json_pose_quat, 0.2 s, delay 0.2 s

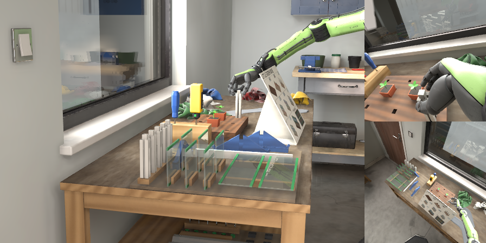R 418 -715 150, 68 26 -68, 35 -94 -1, 34, tips 15 23 125, 24 71 126, 7 71 126, -10 40 66. Base. Camera 2316 462 451, -77 -61 -19, -62 78 0
{"arm": {"position": [0.418, -0.715, 0.150], "rotation": [0.073, -0.903, -0.161, -0.392], "gripper": 0.034, "thumb": [0.015, 0.023, 0.125], "index": [0.024, 0.071, 0.126], "middle": [0.007, 0.071, 0.126], "ring": [-0.010, 0.040, 0.066]}, "base": [0.000, 0.000, 0.000]}

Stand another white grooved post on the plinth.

{"arm": {"position": [0.417, -0.715, 0.198], "rotation": [0.072, -0.902, -0.161, -0.393], "index": [0.024, 0.072, 0.126], "middle": [0.006, 0.071, 0.125], "ring": [-0.010, 0.040, 0.065]}}
